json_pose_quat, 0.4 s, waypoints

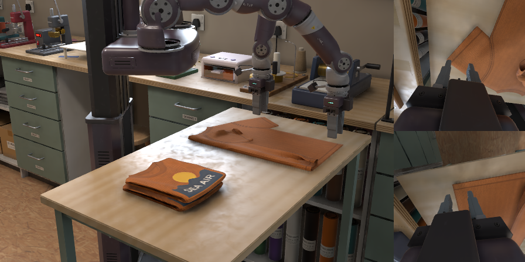R 588 -86 46, 4 -1 -100, -53 -85 -1, 39. L 365 140 42, 0 0 -100, -53 -85 0, 39. Base. Camera 271 -1527 578, -8 93 -35, 100 8 -1
{"right": {"position": [0.588, -0.086, 0.046], "rotation": [0.002, 0.962, -0.273, 0.020], "gripper": 0.039}, "left": {"position": [0.365, 0.140, 0.042], "rotation": [0.001, 0.961, -0.276, -0.001], "gripper": 0.039}, "base": [0.000, 0.000, 0.000]}

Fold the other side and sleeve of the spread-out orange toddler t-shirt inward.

{"right": {"position": [0.586, -0.090, 0.015], "rotation": [-0.004, 0.962, -0.273, 0.003]}, "left": {"position": [0.365, 0.140, 0.017], "rotation": [0.001, 0.961, -0.276, 0.000]}}
